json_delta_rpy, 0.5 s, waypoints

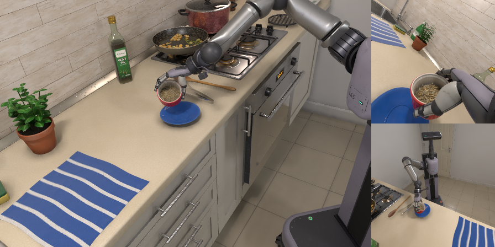R 652 -271 101, 32 4 -95, 88 -37 28, 81, tips 13 -4 104, 19 94 101, 3 90 106, -11 88 103. Camera 743 708 695, -11 -79 -60, -98 19 -8

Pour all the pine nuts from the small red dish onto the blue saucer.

{"arm": {"position": {"x": -21.8, "y": -40.9, "z": -16.2}, "rotation": {"roll": -17.7, "pitch": 5.8, "yaw": 8.6}, "grip": 0.85, "thumb": {"thumb_x": -3.0, "thumb_y": 20.0, "thumb_z": 1.0}, "index": {"index_x": -2.5, "index_y": -15.3, "index_z": 4.1}, "middle": {"middle_x": 1.4, "middle_y": -15.4, "middle_z": 0.2}, "ring": {"ring_x": 2.0, "ring_y": -5.0, "ring_z": 1.0}}}
